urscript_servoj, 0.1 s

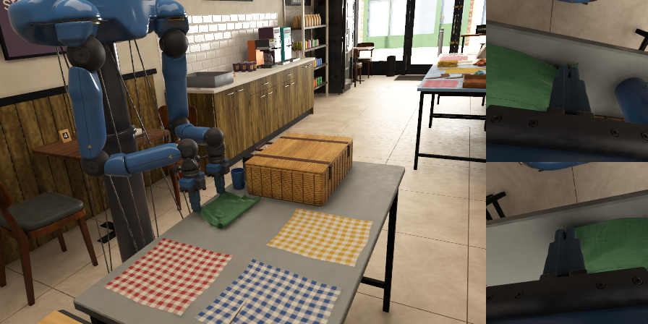R joints -36 -13 112 -1 -98 37, 305 -53 833, 2 0 -100, 1 100 0, 2. L joints -26 -16 114 -1 -97 26, 316 103 833, 2 0 -100, 0 100 0, 2. Torso joints 740. Base. Camera 1115 -1030 1451, -49 80 -34, 87 49 -7
servoj([-0.6370, -0.2248, 1.9559, -0.0144, -1.7177, 0.6417]) # right
rq_move(250) # right
servoj([-0.4577, -0.2750, 1.9970, -0.0120, -1.7010, 0.4565]) # left
rq_move(250) # left
set_torso([0.740])
set_base([0.000, 0.000, 0.0000])

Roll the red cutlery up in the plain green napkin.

servoj([-0.6333, -0.2158, 1.9867, -0.0304, -1.7391, 0.6347]) # right
rq_move(255) # right
servoj([-0.4584, -0.2697, 2.0309, -0.0293, -1.7143, 0.4541]) # left
rq_move(245) # left
set_base([0.000, 0.000, -0.0001])
